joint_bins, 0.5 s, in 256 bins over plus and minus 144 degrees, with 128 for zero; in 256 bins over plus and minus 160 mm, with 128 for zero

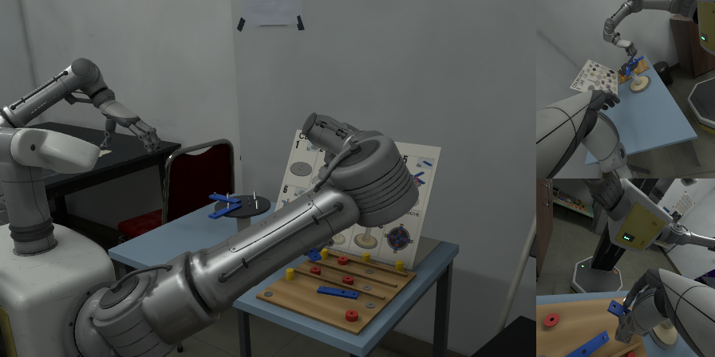R joints 112 64 -93 99 150 -88 -93, 533 -188 115, 6 -5 -100, -82 56 -8, 6, tips 17 35 122, 19 67 124, 7 49 68, -11 47 61. L joints 81 99 -47 95 137 -91 -39, 509 449 235, 0 0 -100, -36 93 0, 104, tips 6 35 118, 25 -136 118, 7 -137 118, -12 -138 114. Torso joints 474. Base. Camera -252 -830 611, 68 66 -31, 68 -73 -5

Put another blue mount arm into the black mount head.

142 130 117 136 123 152 173 0 128 128 128 128 128 128 128 128 128 128 128 128 128 128 128 128 128 128 128 255 128 128 128 128 128 128 128 128 128 128 128 128 128 128 128 128
